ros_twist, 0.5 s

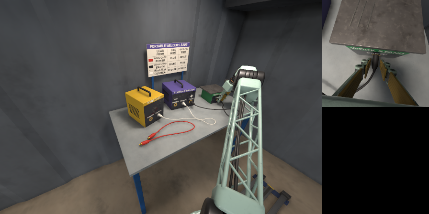R 715 -948 61, 34 -7 -94, -19 -98 0, 38. Base. Camera 58 166 678, 74 -41 -54, -49 -87 0

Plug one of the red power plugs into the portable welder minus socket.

twist: {linear: {x: -0.016, y: 0.118, z: 0.106}, angular: {x: 0.00, y: 0.00, z: 0.29}}
gripper: {position: 0.038}
cmd_vel: {linear: {x: 0.000, y: 0.000}, angular: {z: 0.000}}
